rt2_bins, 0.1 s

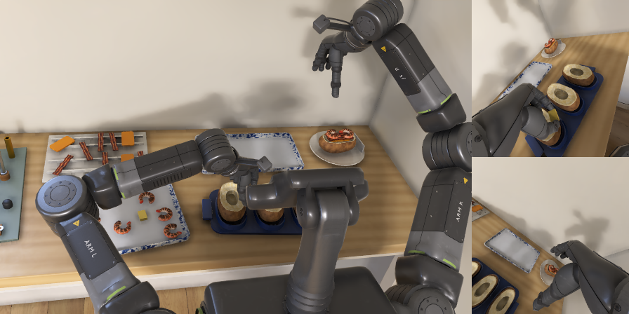R 560 -202 1227, 0 0 -100, 100 0 0, 96, tips 15 -12 123, 21 106 124, 4 106 125, -13 107 122, -28 104 102. L 466 -32 957, -14 -17 -98, -80 60 1, 13, tips 15 -27 124, 15 -65 125, 7 -45 64, -10 -42 57, -22 -42 52. Base. Camera -291 245 1732, 74 -23 -63, -20 -97 11

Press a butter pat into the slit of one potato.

0 128 128 128 128 128 128 0 128 128 128 128 128 128 128 128 128 128 128 128 128 128 128 130 110 127 128 128 139 255 128 128 128 128 128 128 128 128 128 128 128 128 128 128 128 128 128 128
